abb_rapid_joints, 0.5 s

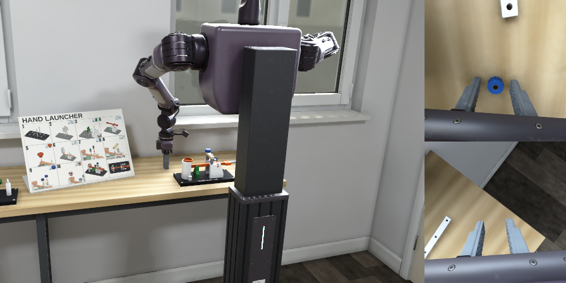R joints 98 51 -127 118 -68 -30 23, 421 -292 173, 25 -28 -93, -74 -67 0, 31. L joints 71 10 -119 48 -54 6 -146, 550 132 15, -1 0 -100, -99 17 0, 44. Torso joints 830. Base. Camera -1234 597 709, 89 -34 -30, -34 -94 5
T_ROB_R: MoveAbsJ [97.9,51.3,-127.4,117.8,-68.3,-30.0,22.8], vmax, fine, tool0;
T_ROB_R: g_MoveTo 31.3;
T_ROB_L: MoveAbsJ [71.2,10.2,-118.8,47.6,-53.6,6.4,-145.6], vmax, fine, tool0;
T_ROB_L: g_MoveTo 43.7;
Set_torso [830.4];
Set_base [0.0,0.0,0.0];

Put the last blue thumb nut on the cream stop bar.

T_ROB_L: MoveAbsJ [71.2,10.1,-118.9,47.3,-53.7,6.6,-145.7], vmax, fine, tool0;
T_ROB_L: g_MoveTo 0.0;
